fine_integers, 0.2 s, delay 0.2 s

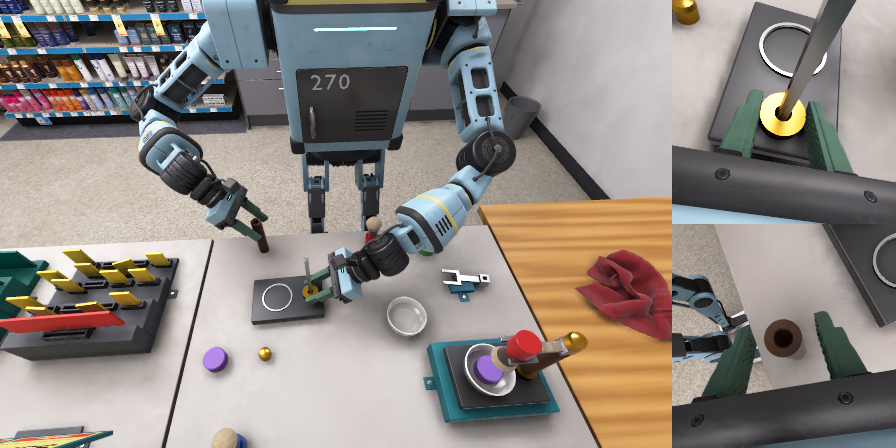R 322 -249 900, 13 63 -76, 98 -20 0, 52. L 478 -124 838, 6 -82 -57, -100 -7 0, 36. Base. Camera 816 -92 1491, -64 5 -77, 7 100 0
32218,-24863,89970,-20134,-16480,-7356,5195,47779,-12351,83797,17111,-15917,8858,3636,0,0,0

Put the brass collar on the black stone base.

32335,-24901,89839,-20151,-16466,-7280,5195,47755,-12278,83434,17160,-15893,8748,3161,-6,-1,1
